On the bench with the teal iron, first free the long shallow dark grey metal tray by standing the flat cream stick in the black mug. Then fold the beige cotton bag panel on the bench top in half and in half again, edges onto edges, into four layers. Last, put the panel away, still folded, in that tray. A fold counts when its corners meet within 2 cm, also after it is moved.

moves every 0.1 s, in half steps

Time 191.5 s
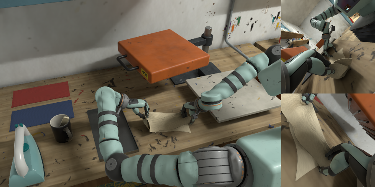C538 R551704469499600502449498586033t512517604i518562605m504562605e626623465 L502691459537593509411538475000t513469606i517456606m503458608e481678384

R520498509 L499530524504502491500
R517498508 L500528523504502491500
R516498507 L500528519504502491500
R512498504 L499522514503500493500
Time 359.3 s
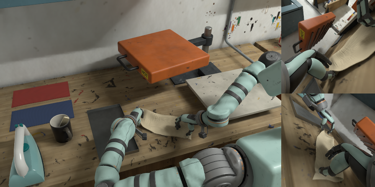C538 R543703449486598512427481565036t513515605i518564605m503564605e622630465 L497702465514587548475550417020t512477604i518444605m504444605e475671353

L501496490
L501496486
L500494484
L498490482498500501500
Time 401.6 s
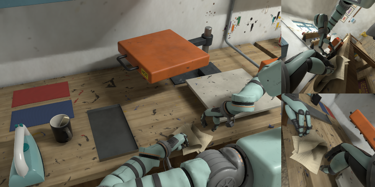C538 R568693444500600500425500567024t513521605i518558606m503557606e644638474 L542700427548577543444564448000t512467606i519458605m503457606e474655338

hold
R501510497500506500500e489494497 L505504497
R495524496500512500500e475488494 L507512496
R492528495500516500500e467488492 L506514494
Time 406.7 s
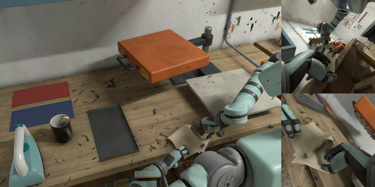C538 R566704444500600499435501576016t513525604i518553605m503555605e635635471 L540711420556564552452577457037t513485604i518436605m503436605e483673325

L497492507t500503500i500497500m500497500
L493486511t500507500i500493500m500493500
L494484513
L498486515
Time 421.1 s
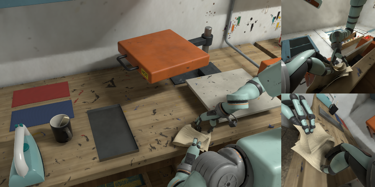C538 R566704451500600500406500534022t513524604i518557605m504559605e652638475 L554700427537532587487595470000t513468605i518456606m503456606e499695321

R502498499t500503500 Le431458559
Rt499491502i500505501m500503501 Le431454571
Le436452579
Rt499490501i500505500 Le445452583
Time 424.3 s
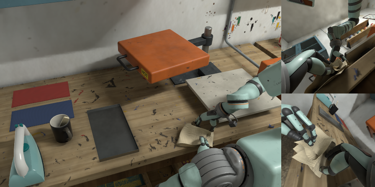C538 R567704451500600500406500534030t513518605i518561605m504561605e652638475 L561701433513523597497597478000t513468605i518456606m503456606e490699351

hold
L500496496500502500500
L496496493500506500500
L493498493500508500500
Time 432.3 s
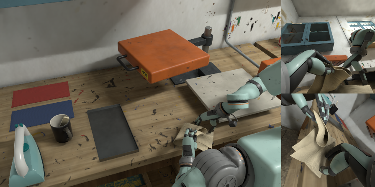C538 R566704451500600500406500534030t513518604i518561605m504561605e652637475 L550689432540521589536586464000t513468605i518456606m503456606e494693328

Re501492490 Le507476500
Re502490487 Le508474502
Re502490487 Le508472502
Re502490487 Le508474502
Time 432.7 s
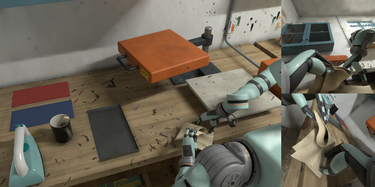C538 R566704451500600500406500534030t512518604i518561605m504561605e652634472 L550688432540520589536586465000t513468605i518456606m503456606e496687328

R502498499e500492488 L502498499e507476503
Re501494490 Le504480502
R502496499 L502496499
hold
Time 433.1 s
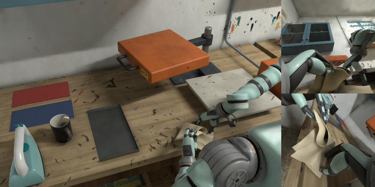C538 R566704451500600500406500534030t512518604i518561605m504561605e652632470 L550688432540520589536586465000t513468605i518456606m503456606e497683329

L503498501498500501500
hold
hold
hold
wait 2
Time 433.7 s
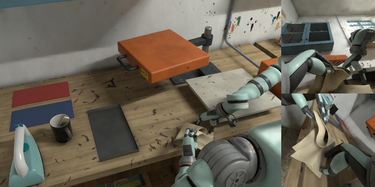C538 R566704451500600500406500534030t513518604i518561605m504561605e652632470 L550689432540521589535586464000t513468605i518456606m503456606e497683329

hold
R502498499e501500497 L502498499e501496502
R502500499e500498496 Le504492502
Re500496493 Le504488502
Re499494491 Le507484503
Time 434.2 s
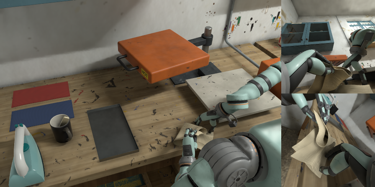C538 R566704451500600500406500534031t512518604i518561605m504561605e652632469 L550689432540521589535586464000t513468605i518456606m503456606e498682329

Re500492488 L502500499e508478505
Re501492486 Le509474506
Re501492486 Le510474505
Re499490487 L502498499e509476504
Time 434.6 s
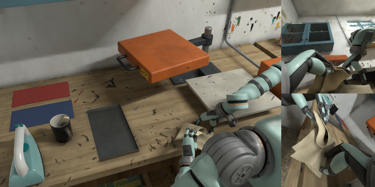C538 R566704451500600500406500533030t512518604i518561605m504561605e652629466 L550689432540521589535586464000t513468605i518456606m503456606e500676330

R503498501e500492488 L502496499e508480505
R502496499e500494493 L502496499e505484504
Le502492503
hold
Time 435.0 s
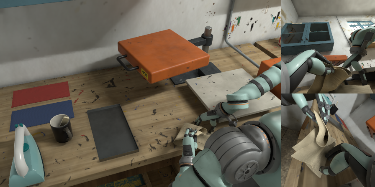C538 R566704451500600500406500533030t512518604i518561605m504561605e652628464 L550689432540521589535586464000t513468605i518456606m503456606e501673330

hold
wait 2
Rt501500501
L502494499501500497500
L498492501499500494500
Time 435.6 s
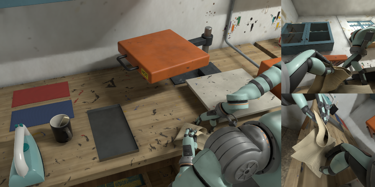C538 R566704451500600500406500534030t513518605i518561605m504561605e652628464 L550688432540521589536586464000t513468605i518456606m503456606e501673330

L497490502496500490500
L496490505497500488500
L496490505497500488500
L496490505498500489500
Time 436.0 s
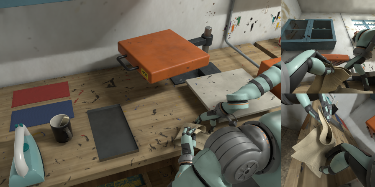C538 R566704451500600500406500534030t513518605i518561605m504561605e652628464 L549687433542520589543582462000t513468605i518456606m503456606e500673331

Rt500499499 L495490503498500489500
L495490503495500489500
L496490505495500489500
L496490505498500489500
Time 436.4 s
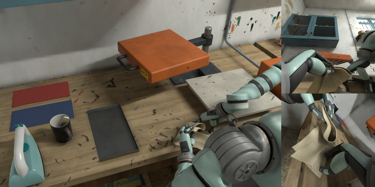C538 R566704451500600500406500534031t513518604i518561605m504561605e652628464 L547686434544518588550576459000t513468605i518456606m503456606e500672331

L496488505498500489500
L496488505495500489500
L496490505495500489500
L495492503498498489500
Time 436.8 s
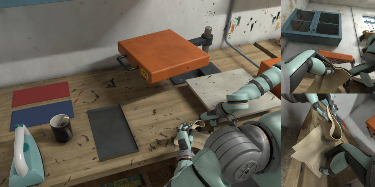C538 R566704451500600500406500534031t513518604i518561605m504561605e652628464 L546684435545517588557571457000t513468605i518456606m503456606e499672332

L495492503498498489500
L496492505497500488500
L494492506495500489500
L493492507495500489500
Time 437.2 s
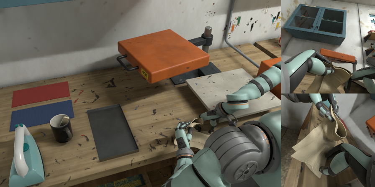C538 R566704451500600500406500534031t513518604i518561605m504561605e652628464 L544683437546515587563564456000t513468605i518456606m503456606e499671332

L493492507497500488500
L493492504498500489500
L493494504496500490500
L494494506495500489500
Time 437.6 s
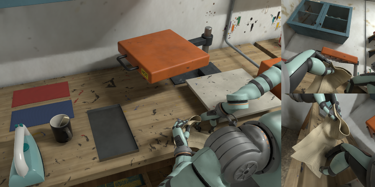C538 R566704451500600500406500534031t513518604i518561605m504561605e652628464 L542682438548513587568557454000t513468605i518456606m503456606e498670333

L494492506497500488500
L493492507498500489500
L493494507496500490500
L494494506496500490500
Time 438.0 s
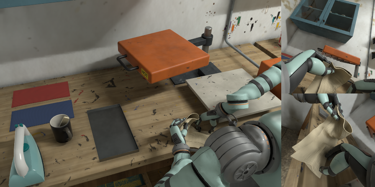C538 R566704451500600500406500534031t513518604i518561605m504561605e652628464 L540681440549511587573550453000t513468605i518456606m503456606e497670334

L496494505496500490500
hold
hold
hold
hold
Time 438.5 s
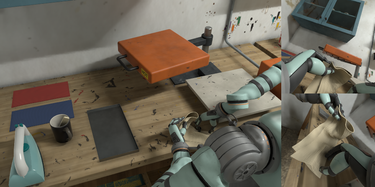C538 R566704451500600500406500534031t513517604i518561605m504561605e652628464 L540680441549510586575546452000t513468605i518456606m503456606e496669334

R503484501500498500500t500496500i500504500m500504500
R503474501500496500500
R502480499500496500500
R502490496500496500500
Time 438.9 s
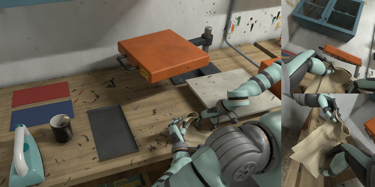C538 R566701451500600500405500531038t513514604i518564605m504565605e652625465 L540680441549510586575546452000t513468605i518456606m503456606e496669334

R502490496500492500500
R501486494500484500500
R503488493501476502500
R504494491501472502500
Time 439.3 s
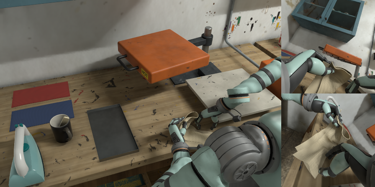C538 R567699450500600500402500517039t513514604i518564605m504565605e653621465 L540680441549510586575546452000t513468605i518456606m503456606e496669334

R504496491498472501500
R504496491498472501500
R502496492500470500500
R502498492500470500500e466454495
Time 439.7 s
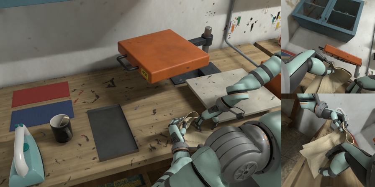C538 R567699448499600500400499497039t513514604i518564605m504565605e650616465 L540680441549510586575546452000t513468605i518456606m503456606e496669334

R503498489500472500500e453440489
R502496487500472500500e433424478
R503496489498472501500e410412461
R502496492501472502500e400420448
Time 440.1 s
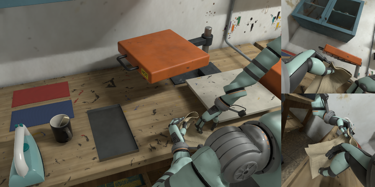C538 R567699446499600499404498473039t513514604i518564605m504565605e636600461 L540681441549510586575546452000t513468605i518456606m503456606e496670334

R502494492501472502500
R504496491500472500500
R505498490499472498500 L503496498
R505498490500472500500e473500483
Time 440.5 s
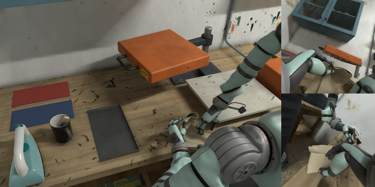C538 R567699445499600499411498455039t513514604i518564605m504565605e622592451 L540680441549510586575546452000t513468605i518456606m503456606e496669334

R505504492500478500500e489512497
R503512493500486500500
R502514496
R501514497e504524510
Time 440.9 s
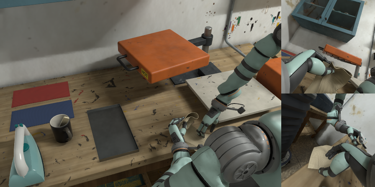C538 R567702444499600499417498445039t513514604i518564605m504565605e620594451 L540680441549510586575546452000t513468605i518456606m503456606e496669334

R502514499
R502512499
R503506498
hold
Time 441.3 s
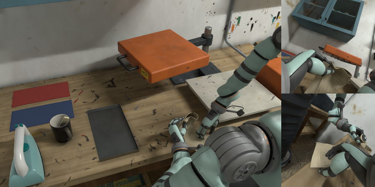C538 R567704444499600499417498445039t513514604i518564605m504565605e621598453 L540680441549510586575546452000t513468605i518456606m503456606e496669334

R502498499
hold
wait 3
R502488499t500502500i500498500m500498500
R502476499i500499500m500499500
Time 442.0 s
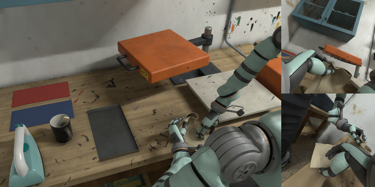C538 R567703444499600499416498445038t513514604i518564605m504564605e621597452 L540680441549510586575546452000t513468605i518456606m503456606e496669334

R503474498t500507500i500496500m500498500
R503476498t500500501i500499500
R504484500500508500500t500504500i500497500m500498500
R504494500500518500500t500501500i500499500
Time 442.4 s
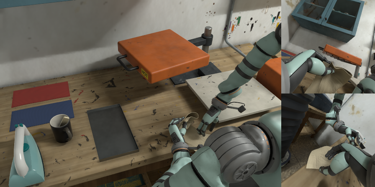C538 R567699444499600499415499447033t513517605i518561605m504562605e622593452 L540680441549510586575546452000t513468605i518456606m503456606e496669334

R504496500498526501500t500504499i500498500
R507498500498530501500t500499500i500500501m500499500
R507498500500530500500t500499500i500501500
R504498500500530500500i500501500
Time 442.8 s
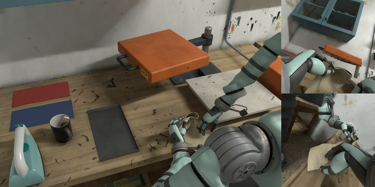C538 R568699444499600499406498467030t513519604i518561606m504561605e632597458 L540680441549510586575546452000t513468605i518456606m503456606e496669334

R506498499500530500500
R507498500500530500500
R507498503500530500500
R506498501500530500500
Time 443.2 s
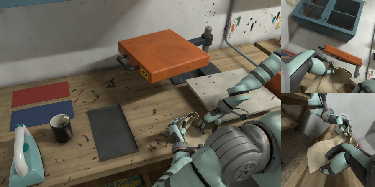C538 R568699445499600499401499489030t513518604i518561605m504561605e649612465 L540680441549510586575546452000t513468605i518456606m503456606e496669334

R504496500500532500500
R504496500500532500500
R504498500500530500500
R504498500503530501500
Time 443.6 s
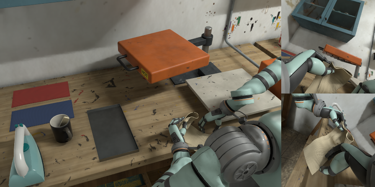C538 R569699445499600499401499514030t513518604i518561605m504561605e654621466 L540680441549510586575546452000t513468605i518456606m503456606e496669334

R504498500503530501500
R506498499500530500500
R506498499500530500500e492504498
R506498501500528500500e467462499
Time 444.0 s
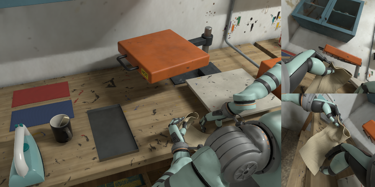C538 R570699445499600500407499537030t513518604i518561605m504561605e654624465 L540680441549510586575546452000t513468605i518456606m503456606e496669334

R506498501500518500500e464456499
hold
hold
hold
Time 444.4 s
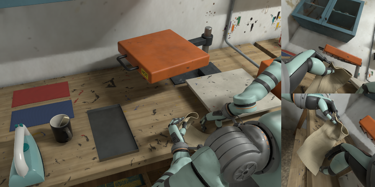C538 R570699445499600500410499544030t513518604i518561605m504561605e649618465 L539680441549510586575546452000t513468605i518456606m503456606e496669334

hold
hold
R502500496500494500500i500499500
R501502494500490500500t500504500i500497500m500499500
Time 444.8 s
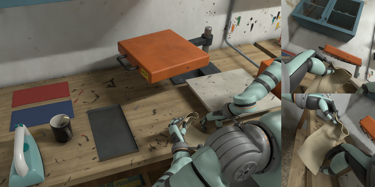C538 R570699445499600500410499543030t513518604i518561605m504561605e649618465 L540680441549510586575546452000t513468605i518456606m503456606e496669334

R503506493499488498500t500502500m500498500
R503508493499488498500t500502500m500499500
R502510496t500507499i500495499m500497500
R502512496t500501500i500499500m499500500
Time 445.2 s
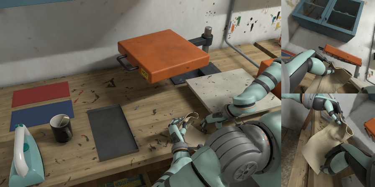C538 R570702444500600499406500535024t513522604i518557605m504559605e649619465 L540680441549510586575546452000t513468605i518456606m503456606e496669334

R503512498t500505499i500496499m500498500e506524499
R503512501t500497500i500502500m500499500e511530498
R500506504e506518499 L500498504
R498500508t500497501e500506500 L499498510
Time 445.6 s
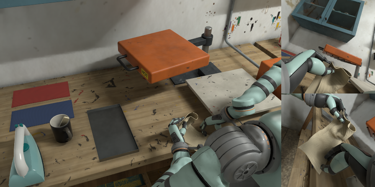C538 R570704445500600499406500535021t513523604i518556605m504558605e651623465 L539680441549510586575546452000t513468605i518456606m503456606e496669335

R496498512t500497501i500502501e497502499 L500496512
R494498513t499498501i500502501 L498496513
R494500513 L497498511
R496500512 L499498510
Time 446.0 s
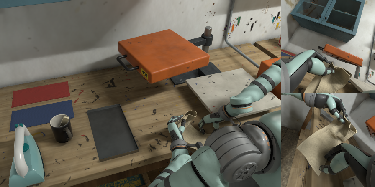C538 R569704447500600499407500536025t513520605i518557605m504558605e650623465 L539680444549510586575546452000t513468605i518456606m503456606e496670337

R500500507
hold
Ri500502500
Rt498500500
hold
Rt498501500
hold
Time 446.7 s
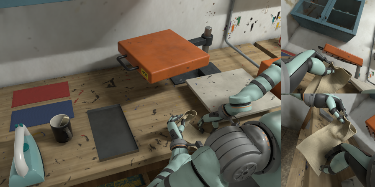C538 R568704448500600499407500536025t513520605i518558605m504558605e650623465 L539680445549510586575546452000t513468605i518456606m503456606e496670337

L505498497500500504500
L509498495500502512500
L511498491498504513500
L511498491498504513500
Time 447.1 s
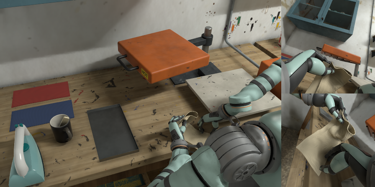C538 R568704448500600499407500536025t513521605i518558605m504558605e650623465 L540681444550514586571550451000t513468605i518456606m503456606e496669337

Ri500500501 L511498491498504513500
L511498491498504513500
Rt498501499 L512498493500504512500
L512498493501504513500
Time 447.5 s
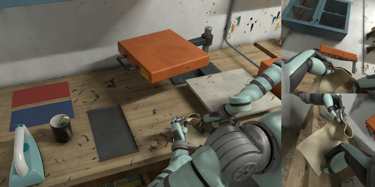C538 R568704448500600499407500535024t512521604i518557606m504558605e650623465 L542681442551520584563557448000t513468605i518456606m503456606e495668336

L511498491499504514500
Rt501500500i500500499 L511498491498504513500
L511500491500504512500
L512500493501504513500
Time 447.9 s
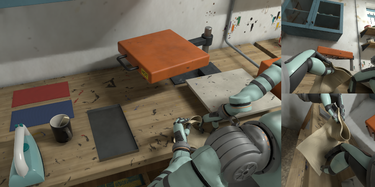C538 R568704448500600499407500535024t512522604i518557605m504558605e650623465 L544682440551525582556563446000t513468605i518456606m503456606e494667335

L514502492503502512500
Ri500501500 L514502492505500511500
Rt502499500 L512502493505500511500
Rt502499501 L512504493506502510500
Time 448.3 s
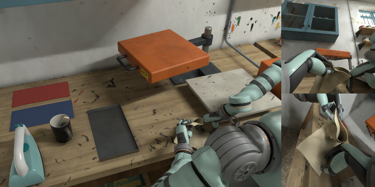C538 R568704449500600499407500535024t512522604i518558605m504558605e650623465 L546683438549527583550570448000t513468605i518456606m503456606e495668334

L514506492506502510500
Rt501502500i500499500 L514506492505500511500
Rt501507498i500496499m500497499 L512504493505500511500
Rt501509498i500495499 L512504493506500510500
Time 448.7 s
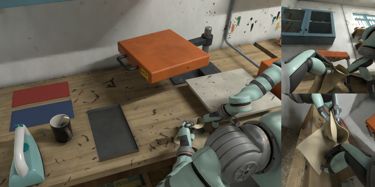C538 R569704448500600499407500536019t513525604i518556604m504556605e650623465 L549685437547527584543576451000t513468605i518456606m503456606e496669334

Rt501506499i500497500 L512504493506500510500
Rt500501500 L512504493506502510500
R502498499m500500501 L513504494506502510500
Rt500498501 L515504493505500511500
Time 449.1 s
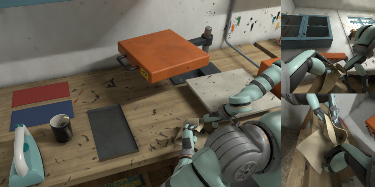C538 R568704449500600499407500536015t513527603i518554605m504555605e650623465 L551686436545527585537581455000t513468605i518456606m503456606e498671334

Ri500501501 L514504492505500511500
Rt500498501i500501500 L512504493505502509500
Rm500499500
L503498498501500502500
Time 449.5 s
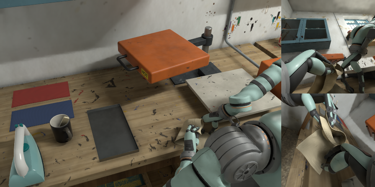C538 R568704449500600499407500536015t513527604i518554605m504555605e650623465 L553687435544527586532584457000t513468605i518456606m503456606e499672333

L502496499
hold
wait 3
R502488499500498500500
R504480500
